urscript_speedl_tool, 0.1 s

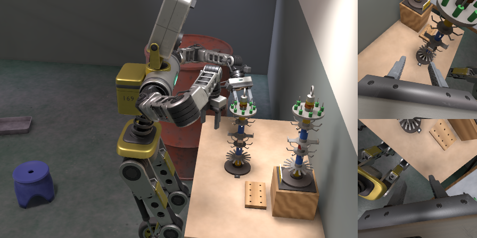R 125 874 1426, 0 100 0, 75 0 -66, 56. L 304 958 1734, 19 68 -70, -97 0 -26, 56. Base. Camera 1205, 0 52 86, 100 -1 0

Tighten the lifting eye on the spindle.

halt
